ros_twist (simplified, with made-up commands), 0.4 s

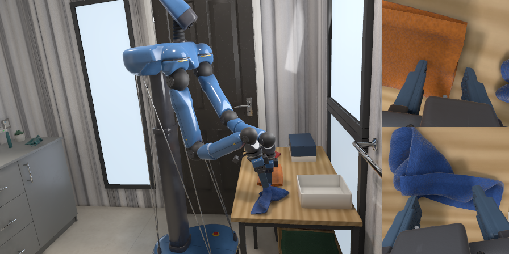R 481 -329 108, 23 7 -97, 26 -96 0, 69. L 485 -147 32, -1 13 -99, 8 -99 -13, 47. Base. Camera 639 -1604 712, -34 91 -25, 94 32 -11

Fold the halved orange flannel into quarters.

right_twist: {linear: {x: 0.000, y: 0.000, z: 0.000}, angular: {x: 0.00, y: 0.00, z: 0.00}}
right_gripper: {position: 0.069}
left_twist: {linear: {x: 0.000, y: 0.003, z: -0.031}, angular: {x: 0.00, y: 0.00, z: 0.00}}
left_gripper: {position: 0.047}
cmd_vel: {linear: {x: 0.000, y: 0.000}, angular: {z: 0.000}}
